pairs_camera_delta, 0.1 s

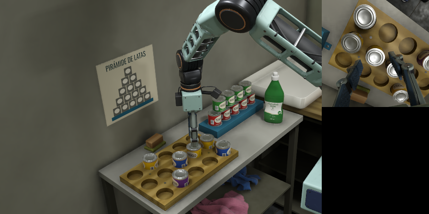R 109 100 1294, 8 88 47, 2 47 -88, 66. Camera 795, -9 -88 -47

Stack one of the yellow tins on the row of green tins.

position x=+2 y=+20 z=+11 rotation rx=-0.1 ry=+0.0 rz=-0.1
